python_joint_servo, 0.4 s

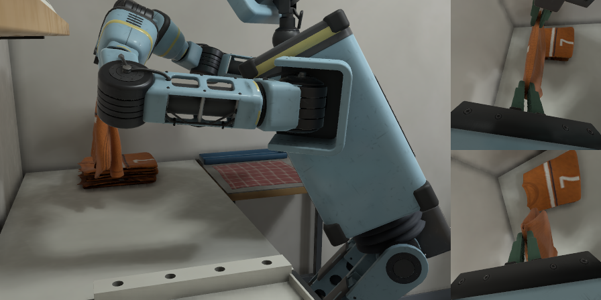R joints 123 9 -60 71 -117 106 -64, 638 -56 1120, 40 1 -91, -81 -45 -37, 8. L joints 122 32 -64 106 75 -89 5, 559 81 1121, 52 -30 -80, -82 -45 -36, 8. Torso joints 386. Base. Camera -13 1209 1251, 23 -95 -23, -97 -23 -1
right.servo_j([2.150, 0.158, -1.054, 1.232, -2.046, 1.853, -1.124])
right.gripper.move(0.008)
left.servo_j([2.136, 0.557, -1.122, 1.854, 1.315, -1.550, 0.082])
left.gripper.move(0.008)
torso.move(0.386)
base.move(0.000, 0.000, 0.000)

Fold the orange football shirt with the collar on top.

right.servo_j([2.224, 0.086, -1.198, 1.184, -1.877, 1.867, -1.034])
left.servo_j([2.080, 0.689, -1.063, 1.953, 1.443, -1.559, 0.097])
torso.move(0.387)
